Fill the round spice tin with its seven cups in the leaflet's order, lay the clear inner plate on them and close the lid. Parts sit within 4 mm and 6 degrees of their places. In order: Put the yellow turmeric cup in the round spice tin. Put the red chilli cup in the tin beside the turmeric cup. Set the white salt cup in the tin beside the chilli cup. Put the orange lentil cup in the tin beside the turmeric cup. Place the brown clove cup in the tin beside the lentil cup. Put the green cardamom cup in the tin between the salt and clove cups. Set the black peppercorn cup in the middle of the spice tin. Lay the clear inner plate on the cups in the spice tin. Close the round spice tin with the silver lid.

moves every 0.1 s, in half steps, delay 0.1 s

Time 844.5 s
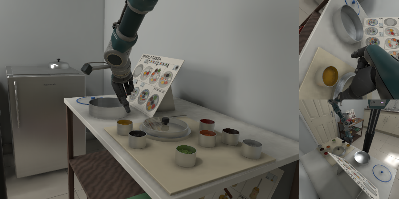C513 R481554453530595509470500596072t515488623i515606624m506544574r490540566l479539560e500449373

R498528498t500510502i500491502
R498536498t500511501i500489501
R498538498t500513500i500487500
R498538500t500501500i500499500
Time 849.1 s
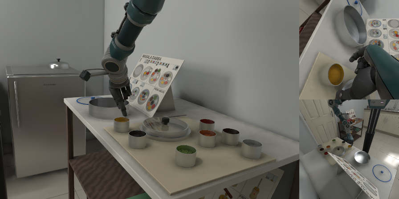C513 R478559458530595509470500595051t515502625i515592625m506544574r490540566l479539560e502456380

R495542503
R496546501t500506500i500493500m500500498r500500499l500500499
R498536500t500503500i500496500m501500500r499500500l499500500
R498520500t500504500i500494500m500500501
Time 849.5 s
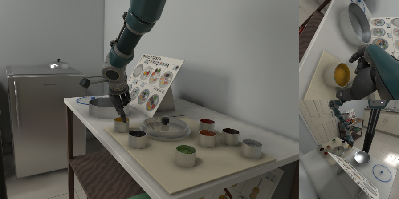C513 R478566459530595509470500595046t515504625i515588625m506544574r490540566l479539560e501462382

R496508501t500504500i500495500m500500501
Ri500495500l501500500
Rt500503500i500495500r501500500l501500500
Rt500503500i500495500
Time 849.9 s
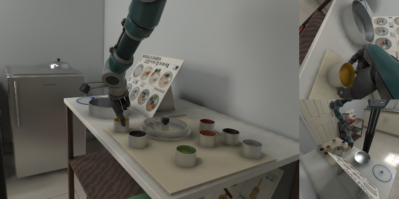C513 R478570459530595509470500595038t515509625i515581625m506544574r489540566l478539560e500464382

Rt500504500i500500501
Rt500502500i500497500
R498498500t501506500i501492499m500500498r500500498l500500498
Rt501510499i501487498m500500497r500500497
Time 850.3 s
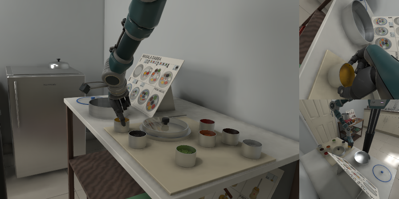C513 R478569459530595509470500595036t515511625i515579626m506544574r490540566l479539560e500464382

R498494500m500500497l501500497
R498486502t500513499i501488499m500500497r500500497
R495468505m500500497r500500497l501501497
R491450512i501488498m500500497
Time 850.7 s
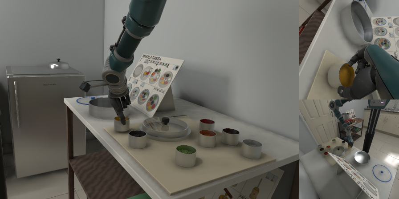C513 R478567459530595509470500595034t515511624i515578626m506544570r491540562l479539556e500463382

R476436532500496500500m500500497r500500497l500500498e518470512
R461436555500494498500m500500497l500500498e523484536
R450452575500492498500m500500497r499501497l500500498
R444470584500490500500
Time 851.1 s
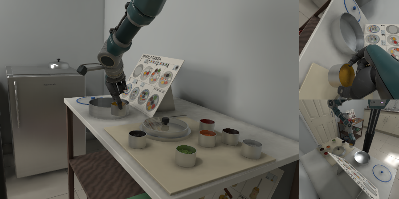C513 R473555468530595511467500594034t515511625i515577625m506544566r491540559l479540553e504458385

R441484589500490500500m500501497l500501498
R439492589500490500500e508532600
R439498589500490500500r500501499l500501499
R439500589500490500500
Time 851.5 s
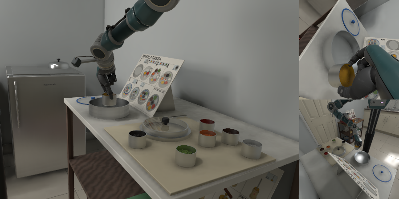C513 R460552487529595513460500592035t515511625i515577625m506545563r490541557l479541551e507465404

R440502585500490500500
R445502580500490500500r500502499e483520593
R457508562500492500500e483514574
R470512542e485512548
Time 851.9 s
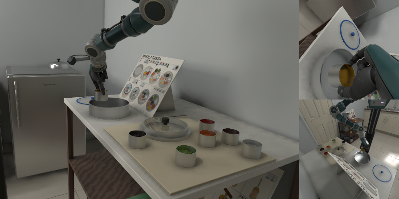C513 R449553505528595514453500588035t515511625i515577625m506545563r490543556l478541551e504471426

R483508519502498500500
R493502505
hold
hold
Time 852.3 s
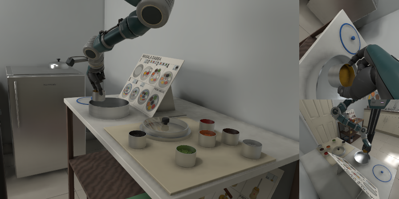C513 R446554509527595515452500588035t515511625i515577625m506545563r490543556l478541551e502473433

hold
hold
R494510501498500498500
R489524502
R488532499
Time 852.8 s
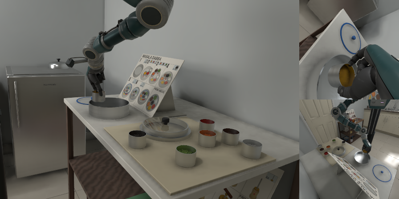C513 R446556509528595515452501588035t515511625i515577625m506545563r490543556l478541551e501473433

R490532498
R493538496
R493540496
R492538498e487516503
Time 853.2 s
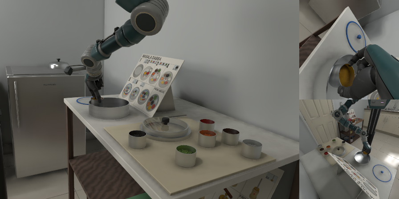C513 R444564509528595514452501588035t515511625i515577625m506545563r490543556l478541551e498478433

R496532499t499509499i501491499
R498522502t500503500i501497500
R498510500t500499500i500501500
Ri500501500
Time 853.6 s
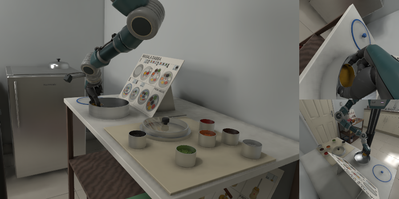C513 R444570509528595515452501588036t515510624i515578625m506545563r490543556l478541551e495482433

Rt500498500i499502500
Rt500498500i500502500
Rt500497500i500503500
Rt500499500i500504500m500499503r500498502l500499501
R498496500t500501500m500499507r500497504l501497503
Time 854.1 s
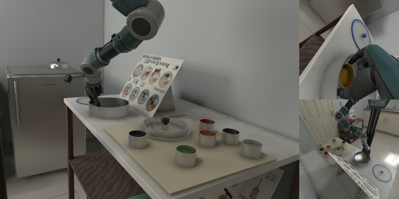C513 R444570509528595515452501588041t515507625i515582625m506545563r490543556l478541551e495482433

R498488500m500498507r500498507l501498505
R500468498m500500506
R507450497500504500500t500498500i500504500m500500504r500500504l500499503
R531444491501514504500t500493500i500508500m500501503l500500502
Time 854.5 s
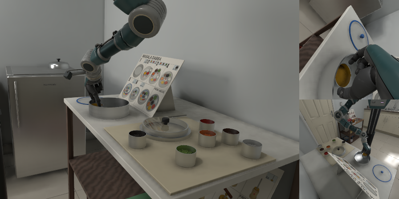C513 R444565508528595515453501588040t515508625i515584625m506543571r490540563l479539556e497480433

R556448480504526511500r500500502l500500502
R571464475507532514500m500500501r500500502e527472428
R574482474508532512500l500500502
R573492476506532512500
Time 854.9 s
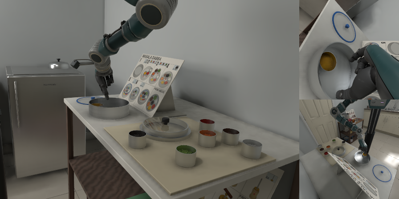C513 R457556504523596513470494595051t515502625i515592625m506543574r490540565l479539559e503474422

R571498475505534513500
R574500474505534513500
R574500474508532512500
R576500474508534512500
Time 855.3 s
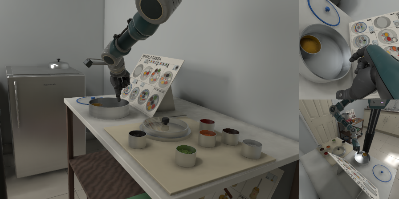C513 R473555498516598512495488599051t515502625i515592625m506543574r490540566l478539560e504472407

R574500474505534513500e501484453
R574500474505532513500e501482459
R574500474506532512500e497486460
R574500474508534512500e494488462
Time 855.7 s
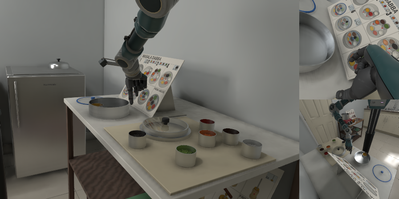C513 R490556492510599514521484596051t515502625i515592625m506543574r490540566l478539560e503469397

R574498474508534512500
R574500474506534512500
R574500474505534513500
R574500474505532513500
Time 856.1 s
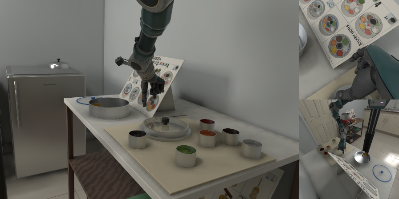C513 R506556486504598517546483587051t515502625i515592625m506543574r490540566l478539560e502466389

R574498472506532512500
R572498471506534512500
R572498473508534512500
R574500474508534512500e503490497
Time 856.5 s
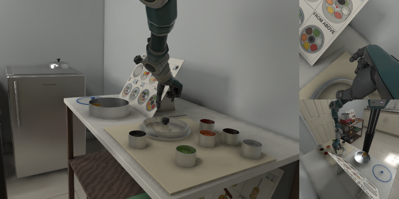C513 R522556480499598522568485572051t515502625i515592625m506543574r490540566l478539560e501465385

R574500472505532513500e504488499
R574498472505532513500e504492501
R572498471506534512500e503494503
R572498473506534512500
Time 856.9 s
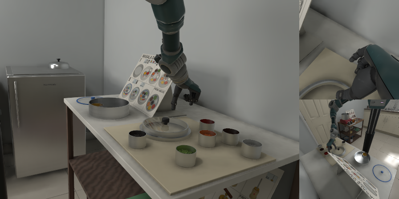C513 R539556474494596527585490552051t515502625i515592625m506543574r490540566l478539560e502463385

R572500473506532512500
R570504473506532512500
R565508474506530512500
R550514481504524509500
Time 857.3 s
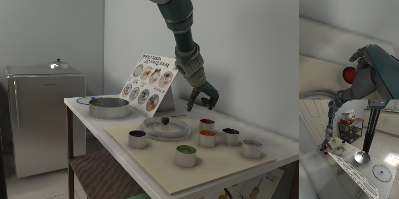C513 R555557468492594534595497530051t515502625i515592625m506543574r490540566l478539560e503462387

R532518487501516504500
R513512495500508502500
hold
hold
